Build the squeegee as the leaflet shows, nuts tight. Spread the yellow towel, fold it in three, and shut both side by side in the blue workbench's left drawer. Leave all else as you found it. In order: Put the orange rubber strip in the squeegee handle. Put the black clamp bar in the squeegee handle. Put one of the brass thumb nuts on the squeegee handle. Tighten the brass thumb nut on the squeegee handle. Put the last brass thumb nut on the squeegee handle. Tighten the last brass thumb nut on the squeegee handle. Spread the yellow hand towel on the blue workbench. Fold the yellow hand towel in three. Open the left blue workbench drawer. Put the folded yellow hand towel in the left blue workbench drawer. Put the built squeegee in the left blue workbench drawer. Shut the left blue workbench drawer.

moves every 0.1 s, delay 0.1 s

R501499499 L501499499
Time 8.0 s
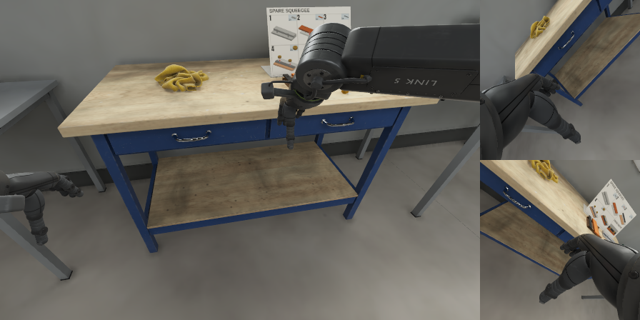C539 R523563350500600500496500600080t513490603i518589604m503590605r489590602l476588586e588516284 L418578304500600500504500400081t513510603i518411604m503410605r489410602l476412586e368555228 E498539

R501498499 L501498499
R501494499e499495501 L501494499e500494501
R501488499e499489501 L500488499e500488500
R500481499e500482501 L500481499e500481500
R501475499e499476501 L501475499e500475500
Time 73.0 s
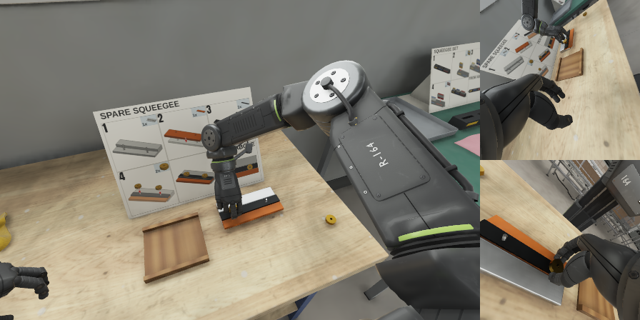C543 R493625331500600500525500403023t513521604i520557606m505557605r491534555l482533550e537540322 L409602268500600500443500418034t512484604i520438605m505438605r492466556l482467550e377559178 E480543

R502500499500515500500t501509498i499495499m500495498r500500499l500500499e518510503
R502500499500533500500t501515496i499492498m500492497r500500498l500500498e538518504
R502500499500550500500t501512497i499494498m500493498e556523502
R502500499500562500500t501513497i499493498m500493498r500500498l501500498e567527498
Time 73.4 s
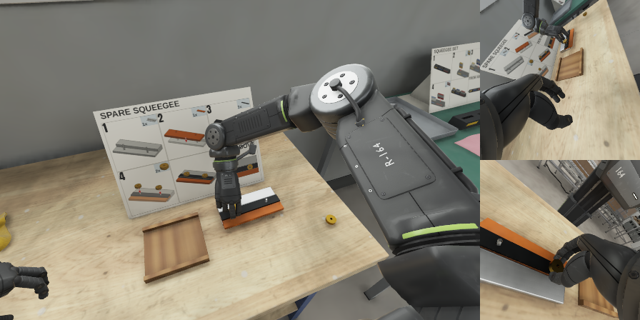C543 R493625330500600500515500401021t512522604i520556606m505556605r491534555l482533550e542543323 L410602268500600500443500418034t512484604i520438605m505438605r492466556l482467550e378559178 E480543

R503499499499567501500t502514496i499493498m499492498r500500498l501500498e571524492
R502499500499569501500t502516495i499492498m499491497r500500498
R502499500500569502500t503518494r500500498l500500498
R501499499500565502500i499491497m500490496r500500498l500500498e547495484
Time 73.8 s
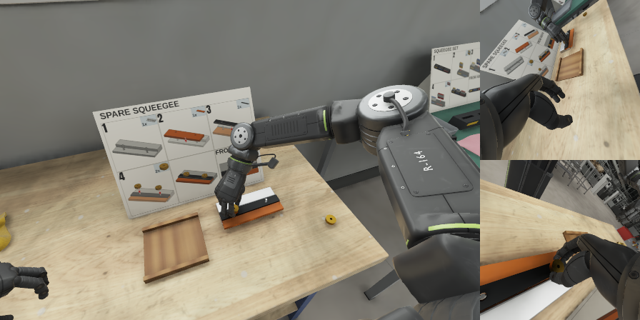C543 R493625330501600500442501419020t511523604i520555605m505556606r491534552l483533547e564549321 L409602268500600500443500418034t512484604i520438605m505438605r492466556l482467550e377559178 E480543

R501499499500558502500t503517495r500500498
R501499499499547502500r500501498l500500498e524490489
R501499499500537502500e516491492
R501499499500529501500e509494495
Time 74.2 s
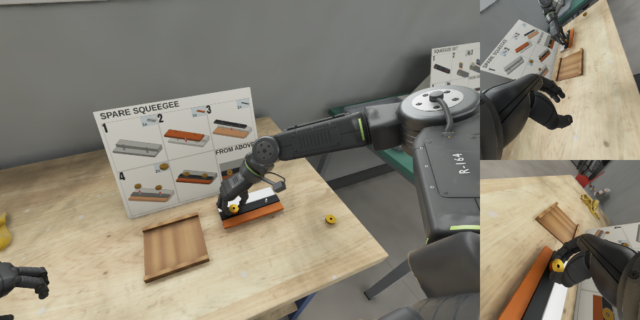C543 R493625331501600500406501467019t512523604i521555605m506556605r492534550l482533545e576546317 L409602268500600500443500418034t512484604i520438605m505438605r492466556l482467550e377559178 E480543

R501499499500523501500t503517495r500501498l500501499e505495497
R501499499500520500500e506497497
R501499499500519500500e504502498
R501499500500519500500e508506497
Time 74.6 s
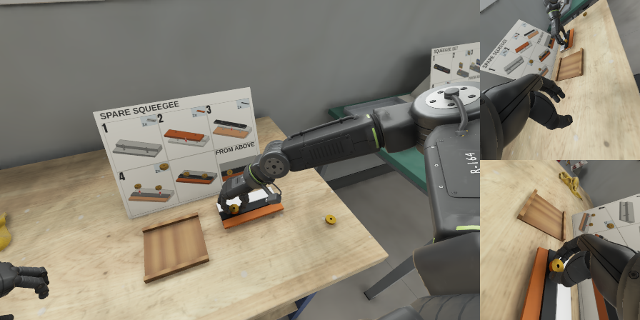C543 R493625330500600500400500503019t512523604i521555605m506556605r492536548l482534543e579545315 L409602268500600500443500418034t512484604i520438605m505438605r492466556l482467550e377559178 E480543

R501499500500520501500e511512496
R502499500501524501500
R501499500501528501500
R501499499500537501500
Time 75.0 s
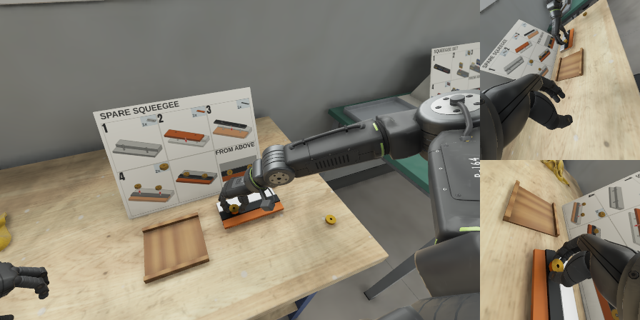C543 R493625330500600500402500522019t513523604i521555605m506556605r492536547l482534543e582548314 L409602268500600500443500418034t512484604i520438605m505438605r492466556l482467550e377559178 E480543

R501499499500545501500
R501499499500554501500
R501499499501561501500e473517513
R501499499501563501500e459509518
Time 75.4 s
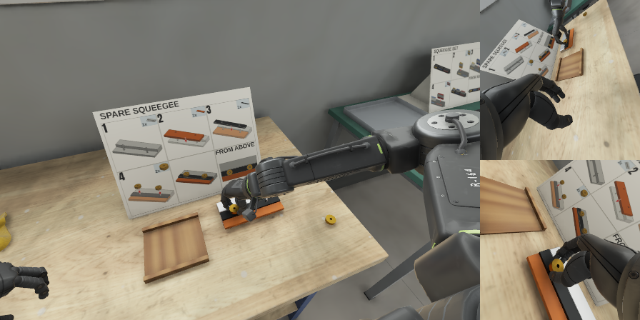C543 R493625330500600500424500566019t513523604i521555605m506556605r492536547l482534543e583556314 L409602268500600500443500418034t512484604i520438605m505438605r492466556l482467550e377559178 E480543

R500499498501563500500e441485524
R500499498501562500500e417448523
R501499499501562499500e404428516
R502498501501564498500e400429503
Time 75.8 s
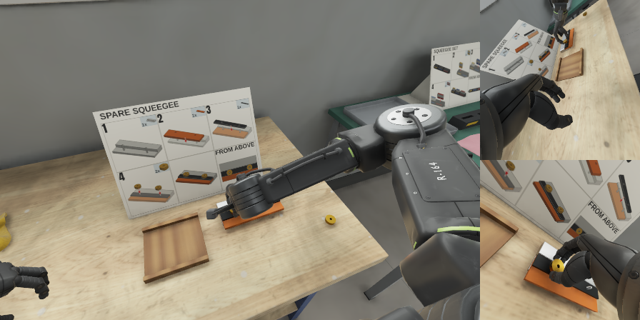C543 R493625330499600499477500597019t512523604i521554605m506556605r492536547l482534543e567553320 L409602268500600500443500418034t512484604i520438605m505438605r492466556l482467550e377559178 E480543

R502499501500566497500e412447494
R502499500500552498500t504517495l500501499e438470492
hold
R502499500500513499500
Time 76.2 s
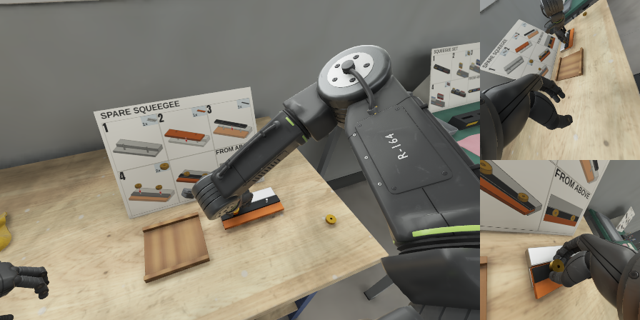C543 R493625330499600500551501586019t512523604i521554605m506556605r492536547l482534543e540534321 L410602268500600500443500418034t512484604i520438605m505438605r492466556l482467550e378559179 E480543

hold
hold
hold
R501499499500499500500t502511497i499495499m500495498e496496498
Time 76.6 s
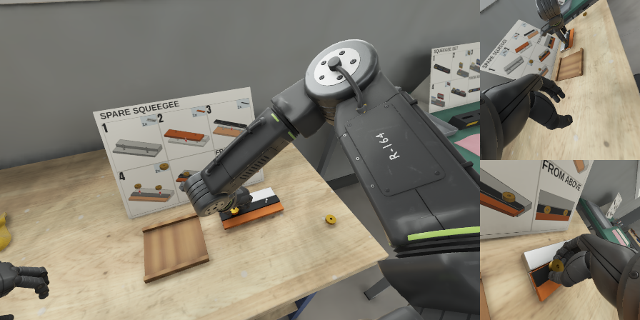C543 R493625330500600500561500580019t514522604i521554605m506555605r492536547l481535542e536533320 L410602268500600500443500418034t512484604i520438605m505438605r492466556l482467550e377559178 E480543

R501499499500497500500t500502500i500499500m500499500e495491497
R501497499500489500500t500499500i500501500m500501500e494484494
R501495500500479500500t500498500i500501500m500501500
R502492500500463500500t500498500i500502500m500502500
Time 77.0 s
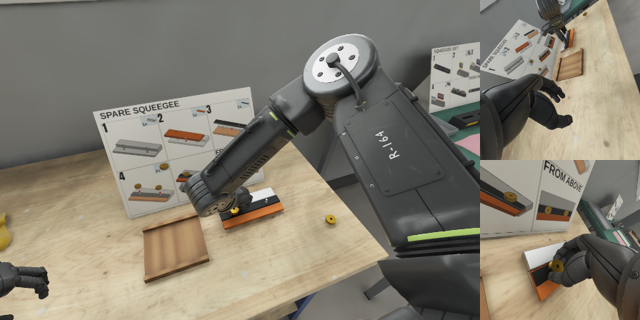C543 R493625330500600500557500582022t513521605i521555605m506556605r492536547l481535542e535531319 L409602268500600500443500418034t512484604i520438605m505438605r492466556l482467550e377559178 E480543

R502490500500449500500t500498500i500503500m500502500e535487498
R502491498500438500500t500495500i500506500m500506500r500500501l500499502e560502502
R502493498500434500500t499496500r500499503e580520503
R502496498500432501500t499498500i499504500r500497504l501498505e591535499
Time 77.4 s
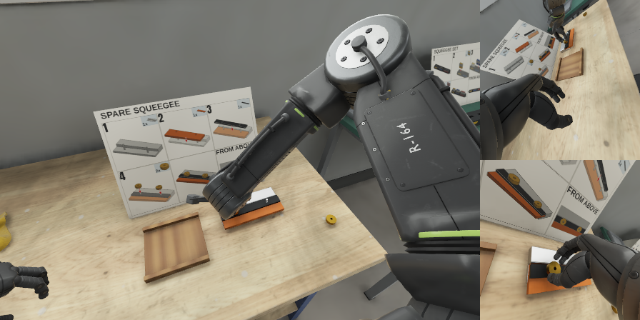C543 R493622330500600499511501599028t514518605i521559605m506559605r492536547l481535543e544526319 L410602268500600500443500418034t512484604i520438605m505438605r492466556l482467550e378559178 E480543

R503497500501432501500r500499505l501499503e589540491
R503498500501431501500e578537485
R503499500501433501500r500500503l500500501e557526484
R502498501501444502500l500500501e534511488
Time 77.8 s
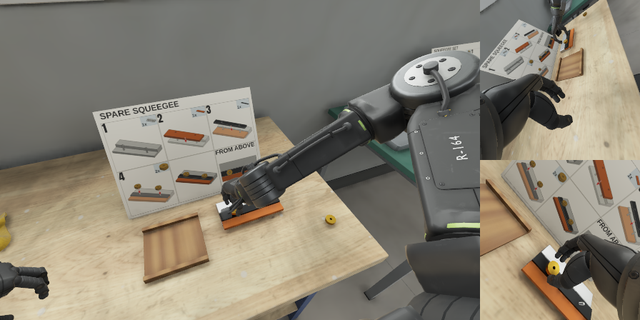C543 R493622330502600499439502579034t513516605i520562605m506563605r492534552l482533547e571537317 L409602268500600500443500418034t512484604i520438605m505438605r492466556l482467550e377559178 E480543

R500498501501457503500r500500502
R499498501500467503500l500500501
R500499501500471502500l500500501e480468501
R500499502500473501500r500500501l500500501e485482502
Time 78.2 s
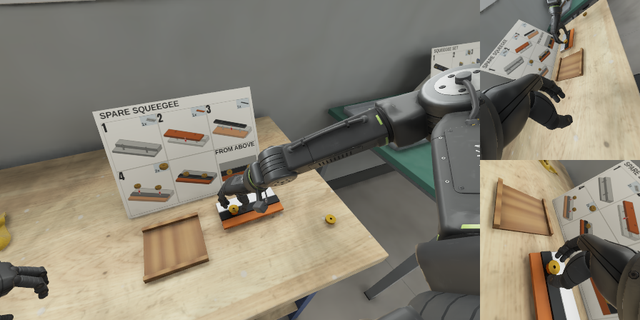C543 R493621330502600500408502538034t513516605i520562605m506563605r492534554l482533548e577537315 L409602268500600500443500418034t512484604i520438605m505438605r492466556l482467550e377559178 E480543

R500498503501469501500l500500501
R500499501501463501500e517546502
R502499499500457501500l501500501
R503499499499449501500
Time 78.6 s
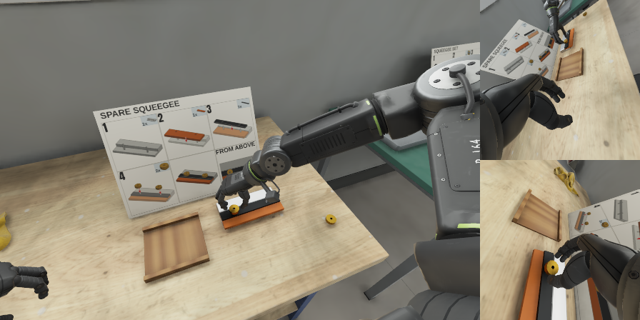C543 R493621331502600501400502501034t513516605i520562605m506563605r492534555l482533549e577538316 L409602268500600500443500418034t512484604i520438605m505438605r492466556l482467550e377559178 E480543

R502498499499441501500
R500498498499435501500e467526515
R499499498499432501500e454514517
R499502498499431501500e446506516
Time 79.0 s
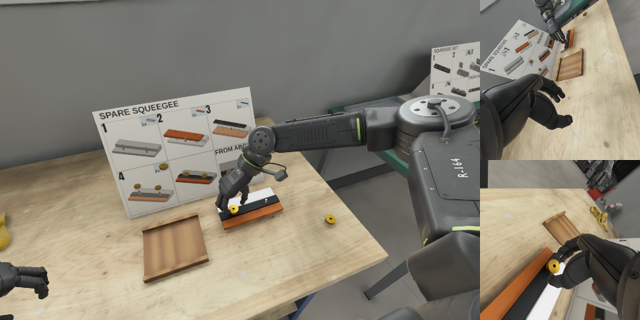C543 R494621331501600501418502442034t513516605i520562605m506563605r492534556l482533550e574552318 L409602268500600500443500418034t512484604i520438605m505438605r492466556l482467550e377559178 E480543

R499506498499431500500e436495515 Le499499501
R499509498500431500500e424477511
R500510499500434500500e415459503 Le500501501
R501506501501451499500e431461498
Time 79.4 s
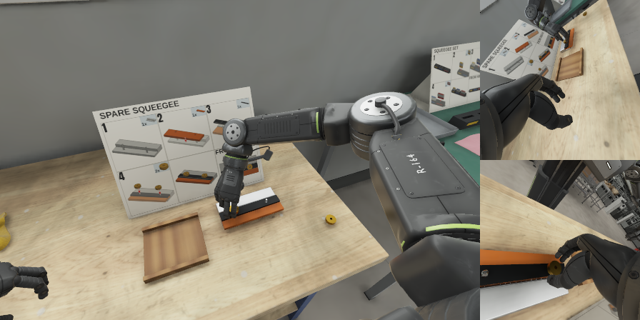C543 R493623330499600500473500404034t513516605i520562605m506563605r492534556l482533550e555551323 L409602268500600500443500418034t512484604i520438605m505438605r492466556l482467550e377559178 E480543

Re458475496
hold
R504499501501496499500
hold
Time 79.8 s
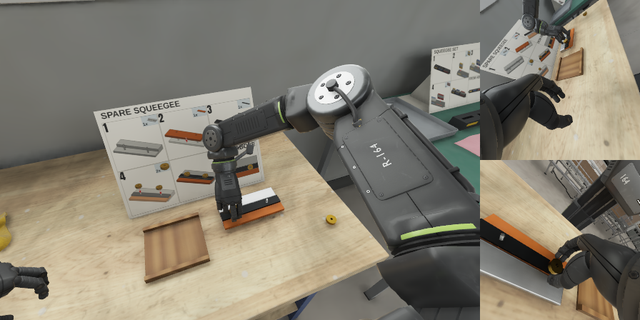C543 R493625330500600500524500403034t513516605i520562605m506563605r492534556l482533550e539542322 L410602268500600500443500418034t512484604i520438605m505438605r492466556l482467550e378560178 E480543

R502500500
hold
R500500499t500506500i500495500m500495500
hold
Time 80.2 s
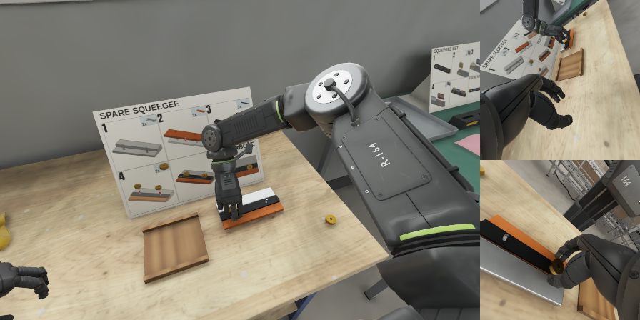C543 R493625330500600500525500403034t513516605i520562605m506563605r492534556l482533550e538541322 L409602268500600500443500418034t512484604i520438605m505438605r492466556l482467550e377560178 E480543

R500500500i500495500m500495500
Rt500505500i500495500m500494500
Rt500502500i500495500m500495500
Rt500502499i500498499m500498499
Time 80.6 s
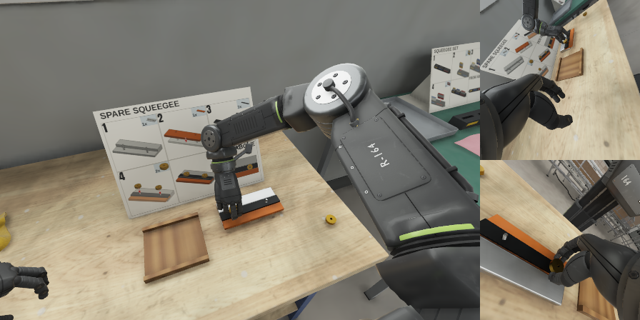C543 R493625330500600500525500403023t513521605i520558606m506558606r492534556l482533550e538541322 L409602268500600500443500418034t512484604i520438605m505438605r492466556l482467550e377560178 E480543

R501499499500503500500t500509498i499496499m499496498r500500499l500500499
R502499499500510500500t501516495i499493498m499493497r500500497l500500498
R502499499500523500500t501518495i499492498m499492497e524507502
R502499498500542500500t501518494i499490497m500491496l500500498e544516503
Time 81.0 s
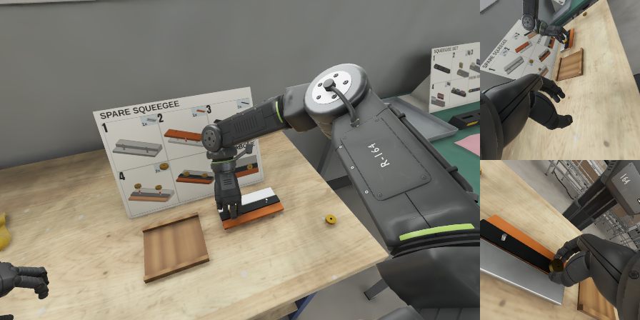C543 R493625330500600500522500402021t513523604i520556605m505557605r492534555l482533549e539542322 L409602268500600500443500418034t512484604i520438605m505438605r492466556l482467550e377560178 E480543

R502499498500559500500t501512497i499493499m500493498r500500498l501500498e564524500
R503499499500569501500i499494499r500500498e576528494
R503499500500573501500t502515496m500493498r500500498l500500498
R502498500500574502500t503517495i499493498m500492497r500500498l500500498
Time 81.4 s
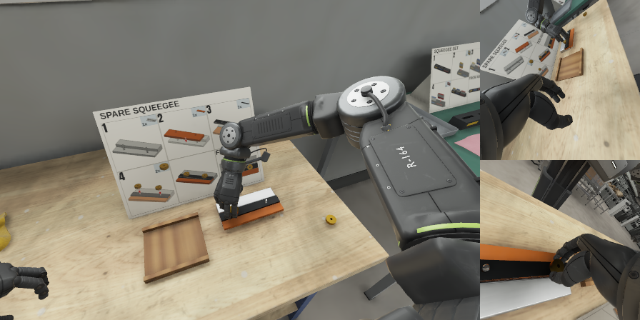C543 R493625330501600500467501406020t512523604i520555605m505556605r492534552l483533546e556547322 L409602268500600500443500418034t512484604i520438605m505438605r492466556l482467550e377560178 E480543

R502499500499571502500t504518494i498492497m500490496r500500498
R501499500500564502500r500500498l500501498e542494484
R501499499500553502500t504517495i498491497r500501498e530493487
R500498499500541502500e519493491
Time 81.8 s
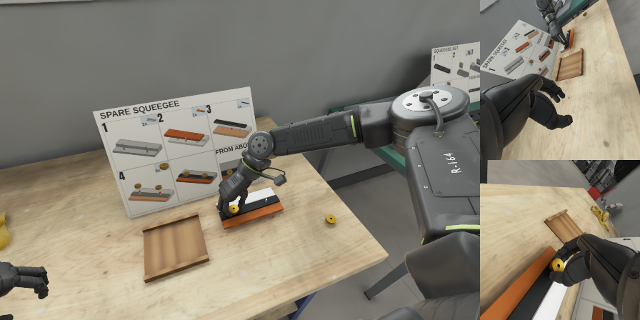C543 R493625330501600500409501458019t512524604i520556605m506557605r492534549l482533544e574547318 L409602268500600500443500418034t512484604i520438605m505438605r492466556l482467550e377560178 E480543

R500499499500531502500e509491495
R501499499500524501500e505492497
R501499499500521501500r499501499l500501499e506496497
R501499500500520500500t501512497i499493499m499493498e507503497
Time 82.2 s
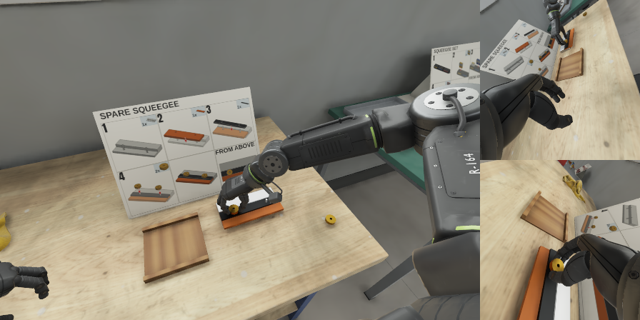C543 R493625330500600500400500498020t513524604i520556605m506556605r492535548l482534543e579545315 L409602268500600500443500418034t512484604i520438605m505438605r492466556l482467550e377560178 E480543

R501498500500521501500i499493498m499492497
R501498501501523501500m499493497r500501499
R502499500501528501500
R501498499500537501500i499494498
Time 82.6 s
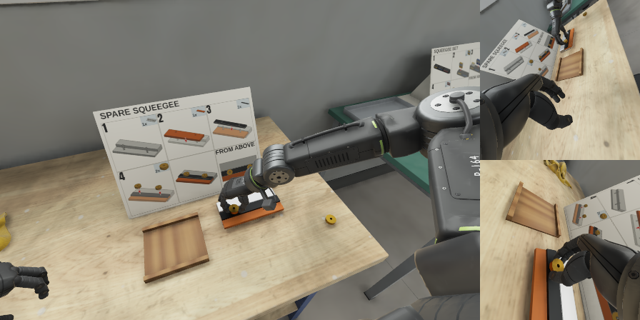C543 R493625330500600500402500522020t513523605i520556605m505556605r491535547l482535542e581547314 L409602268500600500443500418034t512484604i520438605m505438605r492466556l482467550e377560178 E480543

R501498499500547501500t502513496i499493498
R501498499501557501500t503515495i499492498m500492497
R501498499501565501500t503517495m500491497e475523512
R501498500502570501500i498491498m500490497e455509520
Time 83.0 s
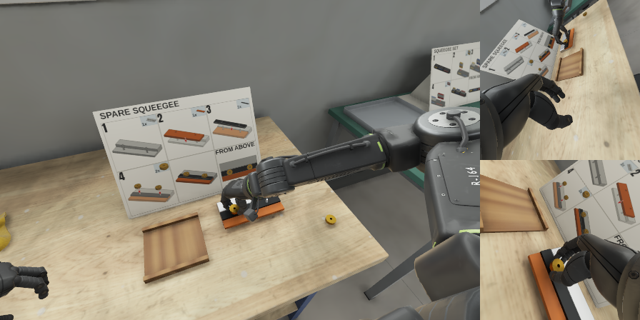C543 R494625330501600500423501564020t513524604i520556605m505557605r491536547l482535542e583555314 L409602268500600500443500418034t512484604i520438605m505438605r492466556l482467550e377560178 E480543

R499499499501571501500i498490497e429473527 Le499499501
R499499499502569500500e406438524
R501498500502568499500e394423512
R503498501501571498500e399433499
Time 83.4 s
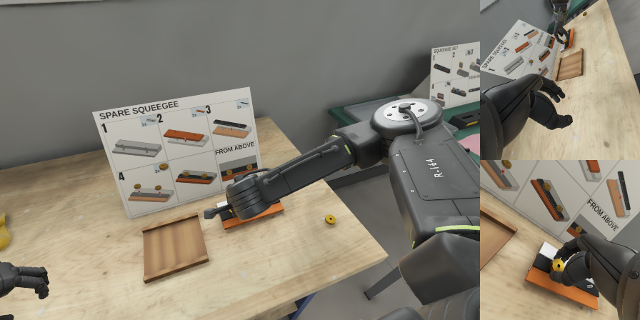C543 R493625330498600499480501598019t512524604i520555605m505556605r491536547l482535542e564551321 L409602268500600500443500418034t512484604i520438605m505438605r492466556l482467550e377559178 E480543

R502498500500563498500e420456492
R502499500500543498500
hold
hold
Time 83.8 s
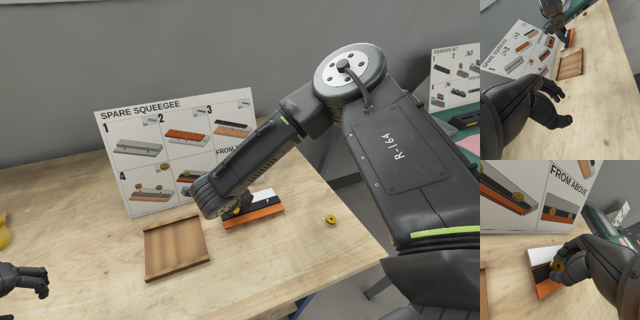C543 R494625330499600500555500583019t512523605i520555605m505556605r491536547l482535542e538534321 L410602268500600500443500418034t512484604i520438605m505438605r492466556l482467550e378559178 E480543

R502499499t503513497i499495499m500494498
Rt502514496
Rt501512497
R501499499500499500500t500505499i500498499m500498499e496496498
